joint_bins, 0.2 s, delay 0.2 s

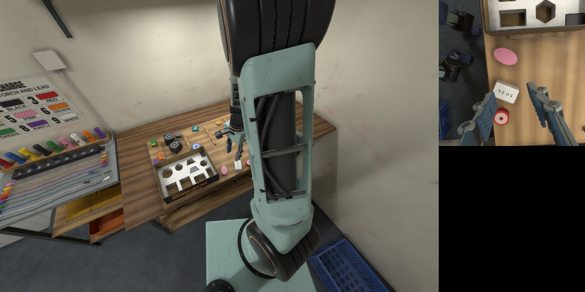R joints -29 23 -29 125 20 36 41, 412 31 141, 0 1 -100, 82 57 1, 51. Torso joints 393. Base. Camera -4 129 724, 62 -4 -78, -7 -100 0

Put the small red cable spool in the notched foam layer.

152 138 134 125 134 122 99 99 128 128 128 128
